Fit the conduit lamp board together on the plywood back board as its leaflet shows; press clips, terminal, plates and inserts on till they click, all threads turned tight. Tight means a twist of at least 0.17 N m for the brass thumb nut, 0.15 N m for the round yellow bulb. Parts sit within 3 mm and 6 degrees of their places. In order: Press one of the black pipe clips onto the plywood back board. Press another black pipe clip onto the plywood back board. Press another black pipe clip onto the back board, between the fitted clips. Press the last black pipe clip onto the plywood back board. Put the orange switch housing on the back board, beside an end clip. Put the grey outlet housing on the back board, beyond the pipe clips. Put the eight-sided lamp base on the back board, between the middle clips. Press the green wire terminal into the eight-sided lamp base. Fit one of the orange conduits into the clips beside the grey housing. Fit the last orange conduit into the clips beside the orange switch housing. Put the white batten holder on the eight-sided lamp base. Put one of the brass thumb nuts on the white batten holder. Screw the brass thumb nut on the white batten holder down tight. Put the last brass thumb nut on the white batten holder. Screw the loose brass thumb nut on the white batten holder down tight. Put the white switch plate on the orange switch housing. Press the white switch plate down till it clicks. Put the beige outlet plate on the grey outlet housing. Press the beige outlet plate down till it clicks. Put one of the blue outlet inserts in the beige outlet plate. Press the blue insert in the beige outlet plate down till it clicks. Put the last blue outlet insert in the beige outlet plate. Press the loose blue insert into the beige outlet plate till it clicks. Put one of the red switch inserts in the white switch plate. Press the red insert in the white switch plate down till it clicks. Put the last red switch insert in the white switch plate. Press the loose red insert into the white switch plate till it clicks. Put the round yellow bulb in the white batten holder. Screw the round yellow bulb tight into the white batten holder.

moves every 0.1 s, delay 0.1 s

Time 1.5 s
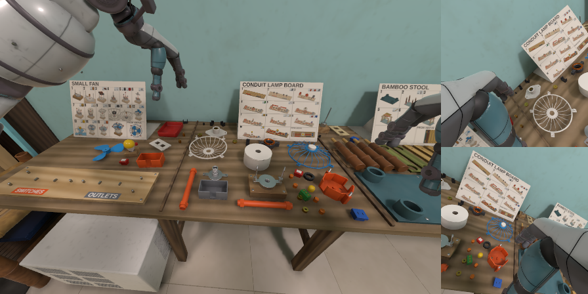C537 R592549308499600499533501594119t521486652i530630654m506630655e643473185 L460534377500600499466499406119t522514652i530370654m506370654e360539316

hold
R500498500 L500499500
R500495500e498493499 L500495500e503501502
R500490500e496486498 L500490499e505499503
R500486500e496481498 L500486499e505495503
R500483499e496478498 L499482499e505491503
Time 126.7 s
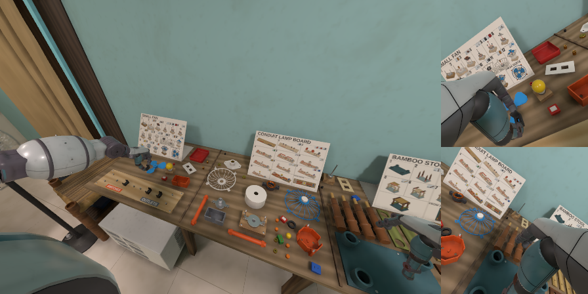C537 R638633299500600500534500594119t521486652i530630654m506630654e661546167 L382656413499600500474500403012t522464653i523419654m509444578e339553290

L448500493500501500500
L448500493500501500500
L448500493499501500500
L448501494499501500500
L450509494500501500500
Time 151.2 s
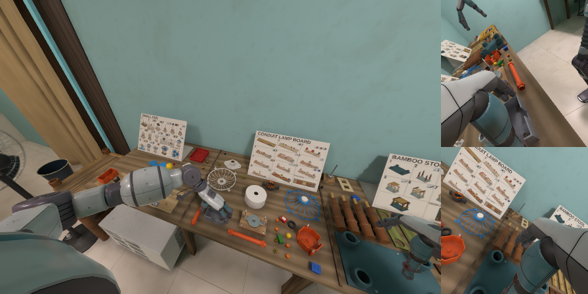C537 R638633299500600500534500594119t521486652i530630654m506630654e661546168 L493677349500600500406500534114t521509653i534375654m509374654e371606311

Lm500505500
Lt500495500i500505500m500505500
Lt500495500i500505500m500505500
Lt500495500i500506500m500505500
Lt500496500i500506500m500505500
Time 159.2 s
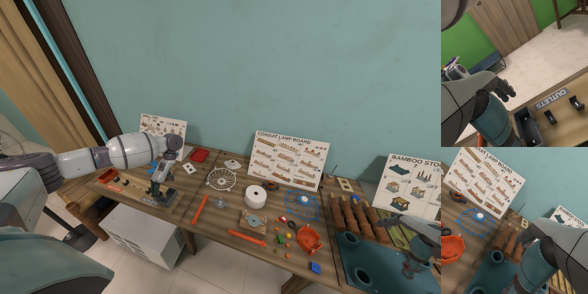C537 R638633299500600500534500594119t521486652i530630654m506630654e661546168 L428658375500600500532500595110t521507653i534376654m509377654e366578323

hold
hold
B500499500
B499495500
B497490500
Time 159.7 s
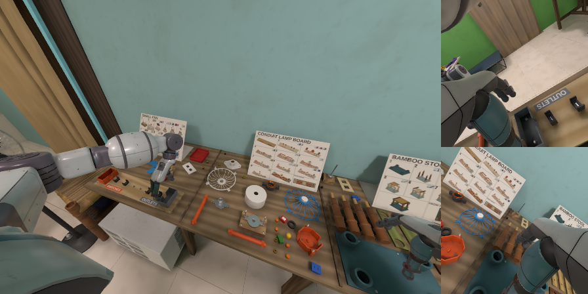C537 R638633299500600500534500594119t521486652i530630654m506630654e662546167 L428658374501600500532500595110t521507653i534376654m509377654e367578323

B495484500
B494479500
B493475500
B492471500
B491468500
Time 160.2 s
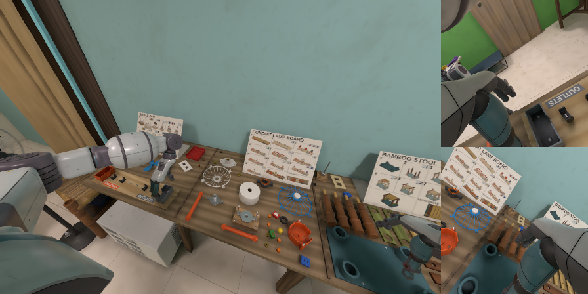C537 R638633299500600500534500594119t521486652i530630654m506630654e661546168 L428658375501600500532500595110t521507653i534376654m509377654e366578323

B490466500
B489465500
B489464500
B490464500
B490465500
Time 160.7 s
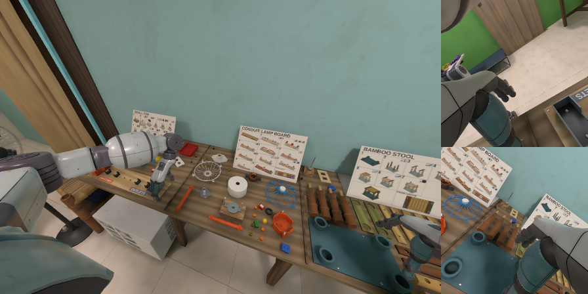C537 R638633299500600500534500594119t521486652i530630654m506630654e661546168 L428657375500600500532500595110t521507653i534376654m509377654e366578324

B491467500
B492470500
B492474500
B493477500
B495481500
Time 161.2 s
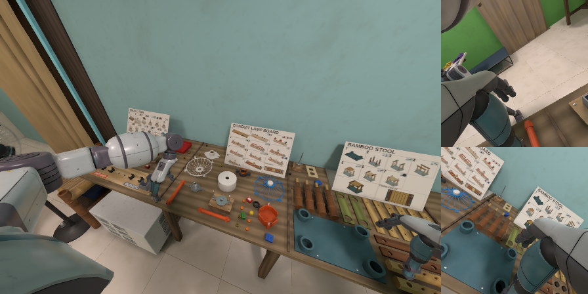C537 R638633299500600500534500594119t521486652i530630654m506630654e660546168 L428657375500600500532500595110t521507653i534376654m509377654e365578324

B496487500
B498492500
hold
hold
hold
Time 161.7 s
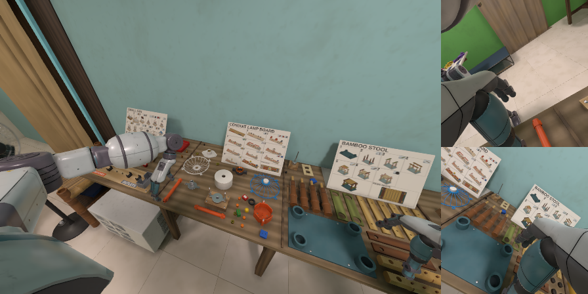C537 R638633299500600500534500594119t521486652i530630654m506630654e661546167 L428657375500600500532500595110t521507653i534376654m509377654e366578323

hold
hold
L502499499500499500500t500501500i500502500m500501500
L505500497500495500500t501500500
L509501495500490500500t500494501i499504501m500504500
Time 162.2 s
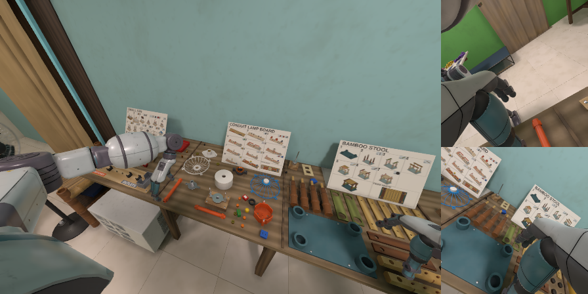C537 R638633299500600500534500594119t521486652i530630654m506630654e661546168 L429657374500600500529500596110t521508653i534378654m509377654e366578323

L514500493500486500500t500499500i500501500m500501500
L518500491500483500500t500499500i500501500m500501500
L520500490500482499500t500501499i500499500m500499500
L519500489499481499500
L519499490499481499500
